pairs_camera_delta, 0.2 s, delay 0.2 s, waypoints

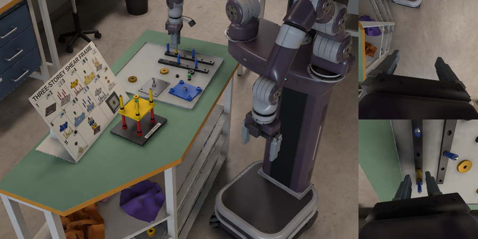R -16 -366 2252, 2 76 65, -26 63 -73, 38. L 247 87 1428, 2 76 65, 71 44 -55, 94. Base. Camera 2031, -2 -76 -65

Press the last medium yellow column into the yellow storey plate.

R: position x=+1 y=+11 z=+8 rotation rx=-0.1 ry=-0.3 rz=-0.1 | L: position x=+0 y=+0 z=+0 rotation rx=+0.0 ry=-0.1 rz=+0.0 | base forward=+0 left=+0 turn_left=+0.0
